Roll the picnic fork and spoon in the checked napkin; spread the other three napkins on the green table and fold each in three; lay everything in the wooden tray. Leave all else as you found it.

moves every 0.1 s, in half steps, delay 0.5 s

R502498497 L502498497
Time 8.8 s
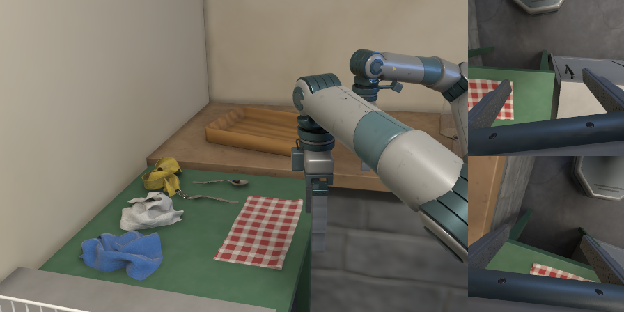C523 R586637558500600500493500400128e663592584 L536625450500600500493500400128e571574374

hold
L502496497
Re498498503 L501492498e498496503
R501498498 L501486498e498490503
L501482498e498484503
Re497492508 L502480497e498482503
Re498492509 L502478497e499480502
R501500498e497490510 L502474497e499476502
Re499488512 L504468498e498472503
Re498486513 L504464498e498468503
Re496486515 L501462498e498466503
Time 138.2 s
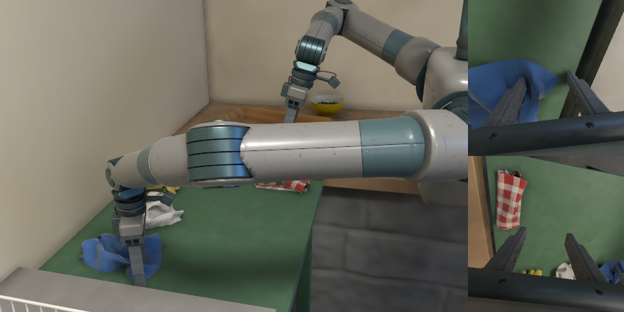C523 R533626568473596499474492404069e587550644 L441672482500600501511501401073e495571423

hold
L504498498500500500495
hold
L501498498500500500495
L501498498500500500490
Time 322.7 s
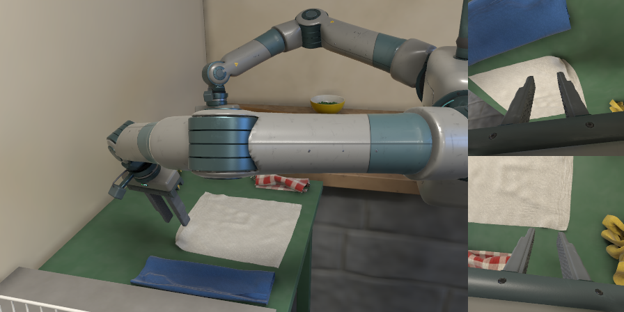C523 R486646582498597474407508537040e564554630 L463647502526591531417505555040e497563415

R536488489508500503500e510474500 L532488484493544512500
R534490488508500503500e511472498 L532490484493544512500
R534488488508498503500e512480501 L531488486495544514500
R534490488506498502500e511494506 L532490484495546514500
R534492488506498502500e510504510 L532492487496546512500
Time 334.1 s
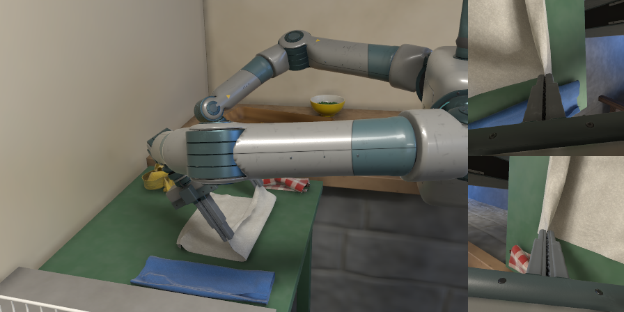C523 R514660567554583484421556523002e548571615 L491659499554583484579444477002e493577437

R489530504 L492530504497502488500
hold
hold
L504498498500500500500
hold
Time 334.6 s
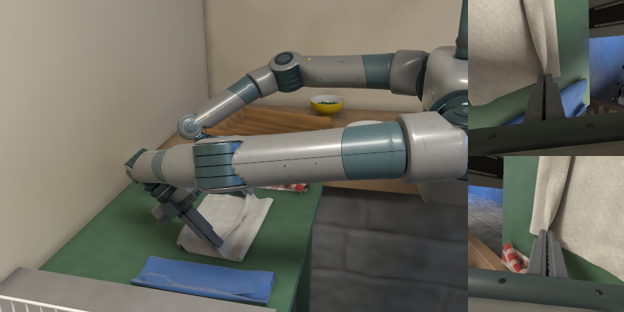C523 R508668569566573480430569521002e540586602 L486667500566572481569431480002e495590453

hold
hold
hold
R506494499500500500512 L504492498500500500512
R506488499 L504488498
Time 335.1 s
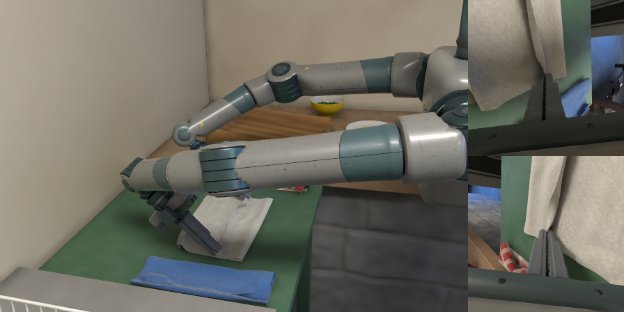C523 R507670569568571480432571520002e539589599 L485669501568570480567429480002e496593457

hold
hold
hold
hold
hold
hold
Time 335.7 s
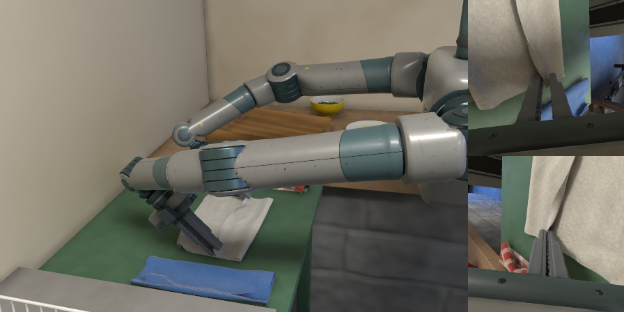C523 R507669569568570480433571520002e539588599 L485669501568570480567429480014e496592457

R492494501 L492496501
R481492506 L482492504
R472490507 L474490508
R471490508 L474490508
R471490508 L478494503497498498500e529520594
R474490508 L476490505498500499500e542520607
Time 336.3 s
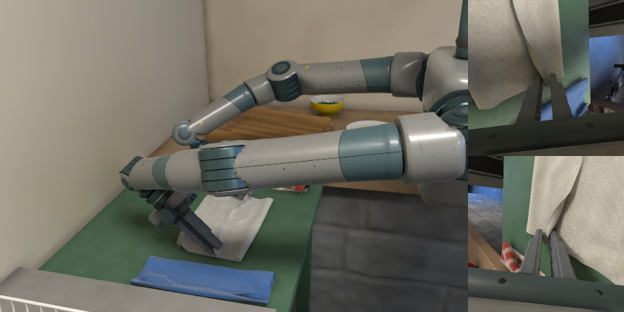C523 R507669569568570480433571520014e539588599 L485668501568570480567429480014e496592457

R484492505 L480486507500500503500e535518594
L487484508
hold
hold
hold
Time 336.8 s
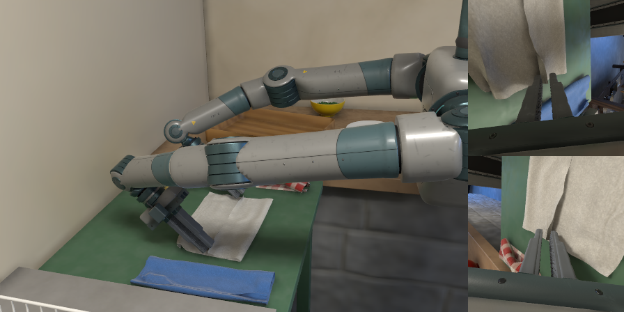C523 R500667571568570479433571520014e535591590 L479668502570568480566427481014e500595471

hold
hold
hold
hold
R507496498
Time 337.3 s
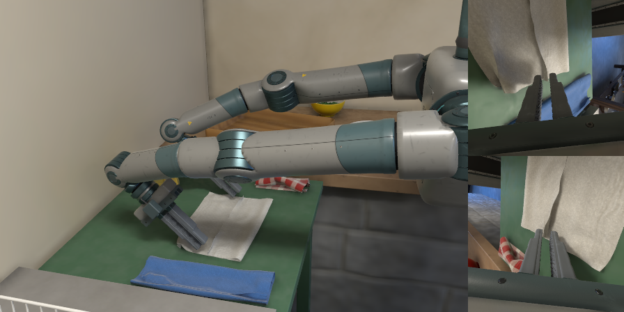C523 R499667572568570480433571520014e534592587 L476666504568570480567429480014e503595477

hold
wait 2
R498490503504500511526 L501492498503500510508
R488484506507500520500 L493484502506500519500
R478476509508500529500 L484474505508500529500e465408423
R471472508509500534500 L477468510511500536500
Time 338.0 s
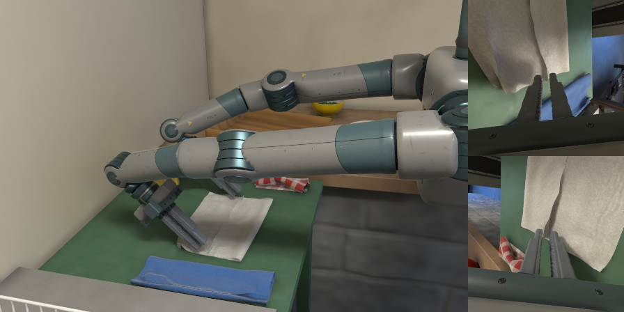C523 R499666572568570480433571520014e534592588 L476666504569570480567429480014e503595477

R466470512510500540500 L470468513514500541500
R460470513512500544500e524422551 L468468516515500544500e485420431
R460472513512500544500 L467472517515500544500e489436434
R460476513513500542500 L470476517513500542500
R460484513511500541500 L470482517514500541500
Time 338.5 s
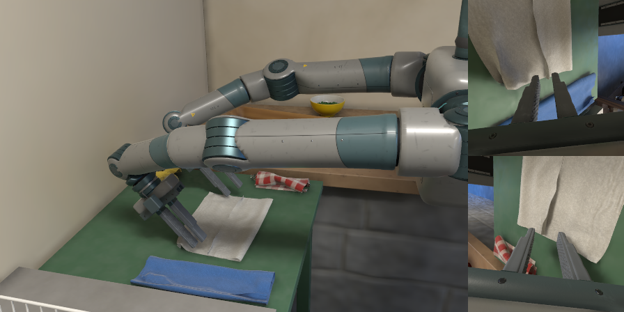C523 R495664573558580483424560523040e537583596 L473663505558579482576439478022e497581465

R459490514511500541500 L471488518514500541500
R459494514511500541500 L474492518514500541500
R459494514511500541500 L474494518513500540500
R464494511509500537500 L478494516512500537500
R476494509508500526500 L484496511509500524500
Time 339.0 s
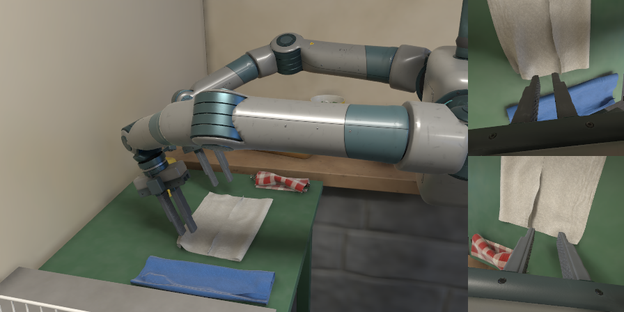C523 R486659576531595492409532527040e543567607 L466658508531595490591468473022e495565451

hold
R497498500 L499498502502500504500
R500498500499500502500
hold
hold
